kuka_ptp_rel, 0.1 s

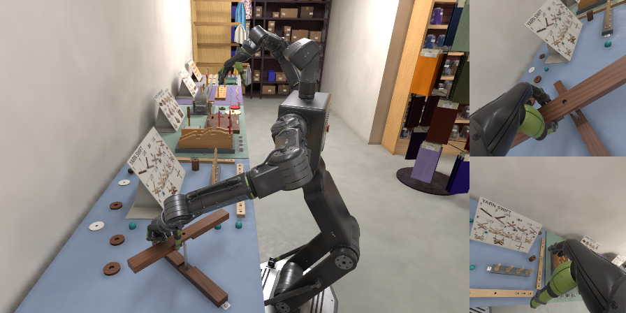R joints 141 31 -86 110 -75 96 -100, 354 -67 513, 0 0 -100, 100 0 0, 96, tips 15 -12 123, 21 106 124, 4 106 125, -13 107 122, -28 104 102. L joints 66 107 -89 87 139 -51 -66, 304 567 148, -3 -11 -99, -91 42 -2, 33, tips 15 -22 124, 23 -71 126, 6 -71 125, -10 -39 82, -21 -44 77. Torso joints 460. Base. Camera -125 1184 772, 32 -85 -42, -94 -35 1

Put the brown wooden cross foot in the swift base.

L: PTP_REL {A1 0.07, A2 -0.33, A3 -0.86, A4 -0.39, A5 0.58, A6 0.45, A7 -0.86}
L: GRIP(19.0)
